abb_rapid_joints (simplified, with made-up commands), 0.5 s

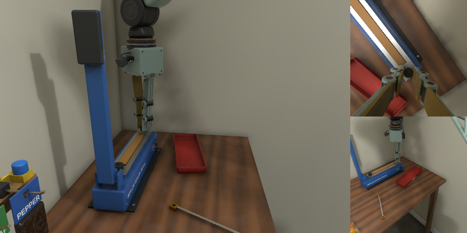R joints 22 56 76 0 48 113, 906 -349 101, 0 0 -100, 71 -71 0, 24. Torso joints 160. Camera 692 451 400, 13 -94 -32, -99 -14 1
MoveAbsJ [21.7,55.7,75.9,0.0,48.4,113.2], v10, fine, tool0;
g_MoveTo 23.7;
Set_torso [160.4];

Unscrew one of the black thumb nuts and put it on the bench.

MoveAbsJ [21.8,55.7,75.9,0.0,48.4,70.4], v10, fine, tool0;
g_MoveTo 10.0;
